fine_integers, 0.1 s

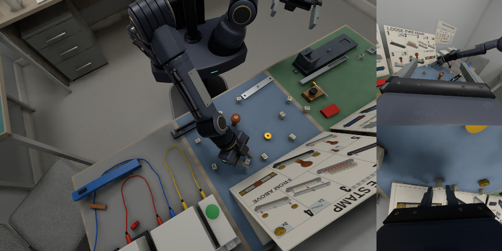R 626 69 34, 43 48 -76, -75 66 0, 32. L 288 268 292, 88 -48 -7, -45 -86 23, 110. Camera 734 -87 705, -40 -3 -92, 18 98 -12
62649,6926,3351,-10172,22589,3749,3163,28755,26830,29197,19803,-2629,17362,11000

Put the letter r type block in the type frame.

62648,6924,3345,-10164,22581,3751,963,28745,26828,29200,19799,-2639,17374,11000
